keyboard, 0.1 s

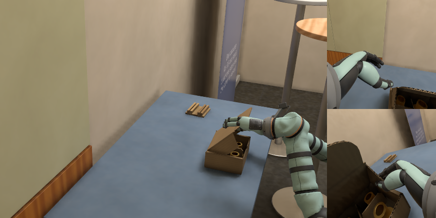R 311 736 1449, -97 25 -6, -6 0 100, 0, tips 13 33 104, 18 44 106, 2 44 105. L 258 628 1255, -38 54 75, 92 29 26, 50, tips 12 -8 105, 18 -71 105, 4 -70 106. Base. Camera 832, 1 42 91, 100 -4 0

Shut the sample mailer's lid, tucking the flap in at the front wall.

L> a2 r8 w9 k3 e3 j1
